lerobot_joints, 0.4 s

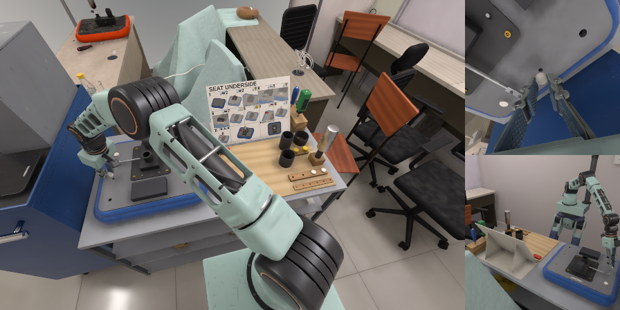R joints -35 62 15 66 -12 37 -11, 534 508 116, 15 27 -95, -87 49 0, 19. Torso joints 394. Base. Camera -6 118 774, 61 -14 -78, -23 -97 0
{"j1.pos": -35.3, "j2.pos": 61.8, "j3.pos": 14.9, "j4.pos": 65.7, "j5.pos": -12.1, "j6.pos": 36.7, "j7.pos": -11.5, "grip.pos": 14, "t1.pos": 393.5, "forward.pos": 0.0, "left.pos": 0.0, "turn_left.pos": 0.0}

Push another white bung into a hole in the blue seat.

{"j1.pos": -35.3, "j2.pos": 62.5, "j3.pos": 14.9, "j4.pos": 65.6, "j5.pos": -12.1, "j6.pos": 36.1, "j7.pos": -11.6, "grip.pos": 8, "t1.pos": 393.5, "forward.pos": 0.1, "left.pos": 0.1, "turn_left.pos": 0.0}
